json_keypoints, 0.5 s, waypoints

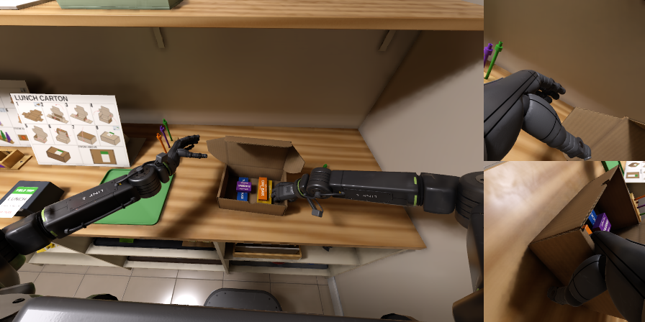R 457 -139 20, 25 -18 -95, 9 98 -16, 31, tips 12 17 104, 18 60 105, 4 62 106, -10 62 102, -23 64 92. L 547 168 201, 45 -85 -26, -89 -46 -4, 79, tips 13 6 104, 18 -85 105, 3 -85 105, -10 -85 102, -23 -82 89. Base. Head 3 50. Camera 130 4 632, 64 3 -77, 5 -100 0
{"right": {"points": [426.9, -118.1, 134.2, 454.3, -164.6, 24.0, 458.8, -114.0, 15.8], "thumb": [12.3, 16.9, 104.5], "index": [17.6, 60.4, 105.2], "middle": [3.9, 61.5, 105.5], "ring": [-10.3, 62.2, 102.2], "little": [-23.0, 63.6, 91.8]}, "left": {"points": [492.7, 270.5, 232.0, 503.4, 145.5, 198.9, 590.9, 190.9, 202.8], "thumb": [12.7, 6.4, 104.2], "index": [17.6, -84.7, 105.5], "middle": [3.4, -84.8, 105.5], "ring": [-10.1, -85.3, 102.1], "little": [-23.1, -82.2, 88.7]}, "base": [0.0, 0.0, 0.000], "head": [0.053, 0.872]}

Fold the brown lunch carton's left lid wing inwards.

{"right": {"points": [427.2, -118.7, 130.1, 454.4, -166.4, 20.1, 459.2, -114.2, 11.5], "thumb": [12.5, 17.4, 104.5], "index": [18.1, 64.1, 105.9], "ring": [-10.4, 61.6, 102.2], "little": [-23.0, 63.2, 91.8]}, "left": {"points": [495.0, 270.5, 233.5, 507.6, 145.1, 202.3, 594.2, 192.7, 202.7], "thumb": [12.7, 6.6, 104.4], "index": [17.6, -83.9, 105.5], "middle": [3.5, -85.0, 105.4], "ring": [-10.5, -84.7, 101.8], "little": [-23.8, -84.7, 87.4]}, "base": [0.0, 0.1, 0.000]}
